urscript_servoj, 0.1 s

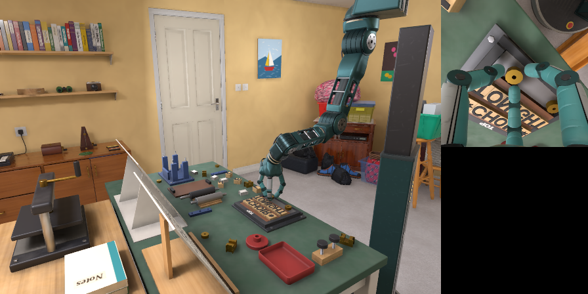R joints -71 16 71 -39 -81 -98, 274 357 38, -1 -1 -100, -99 12 1, 32, tips 0 -24 152, 22 13 153, -20 12 152. Torso joints 840. Base. Camera -231 1276 526, 62 -74 -26, -77 -64 -3
servoj([-1.2425, 0.2816, 1.2407, -0.6871, -1.4065, -1.7088])
rq_move(200)
set_thumb([0.000, -0.024, 0.152])
set_index([0.022, 0.013, 0.153])
set_middle([-0.020, 0.012, 0.152])
set_torso([0.840])
set_base([0.000, 0.000, 0.0000])

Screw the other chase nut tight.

servoj([-1.2025, 0.1789, 1.3831, -0.5582, -1.1226, -2.1690])
rq_move(199)
set_index([0.020, 0.012, 0.152])
set_middle([-0.022, 0.013, 0.153])
set_base([0.000, 0.000, 0.0002])
